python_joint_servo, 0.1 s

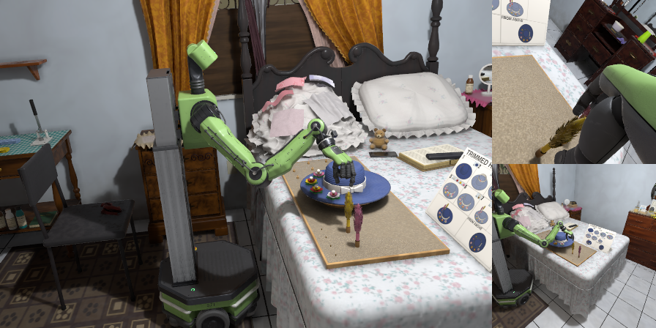R joints 38 41 93 -104 44, 551 -513 204, 3 -14 -99, 46 -88 14, 34, tips 15 13 124, 15 80 125, 7 44 74, -10 40 66. Torso joints 534. Base. Camera 60 -1944 872, 9 93 -36, 99 -12 -7
arm.servo_j([0.665, 0.710, 1.622, -1.821, 0.763])
arm.gripper.move(0.034)
arm.move_thumb(0.015, 0.013, 0.124)
arm.move_index(0.015, 0.080, 0.125)
arm.move_middle(0.007, 0.044, 0.074)
arm.move_ring(-0.010, 0.040, 0.066)
torso.move(0.534)
base.move(0.000, 0.000, 0.000)

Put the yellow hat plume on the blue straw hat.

arm.servo_j([0.662, 0.761, 1.526, -1.732, 0.842])
arm.gripper.move(0.033)
arm.move_thumb(0.015, 0.014, 0.124)
arm.move_ring(-0.010, 0.040, 0.065)
